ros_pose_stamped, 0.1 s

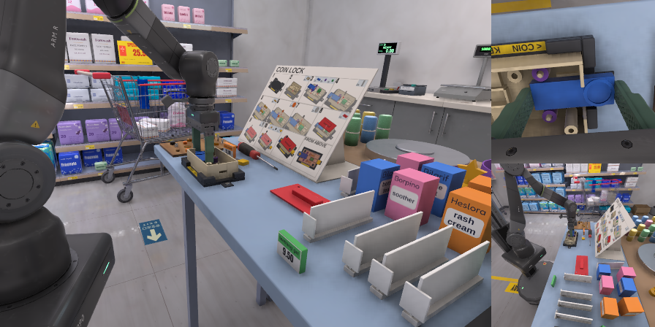R 367 308 32, 0 0 -100, -35 94 0, 83. Base. Camera 370 -440 266, 14 93 -33, 99 -14 3
pose: {position: {x: 0.3666, y: 0.3078, z: 0.0319}, orientation: {x: -0.179, y: 0.984, z: -0.001, w: 0.001}}
gripper: {position: 0.0830}
base: {forward: 0.0000, left: 0.0000, turn_left: 0.000}

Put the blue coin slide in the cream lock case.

pose: {position: {x: 0.3667, y: 0.3078, z: 0.0320}, orientation: {x: -0.179, y: 0.984, z: -0.001, w: 0.001}}
gripper: {position: 0.0980}
base: {forward: -0.0003, left: 0.0002, turn_left: 0.000}
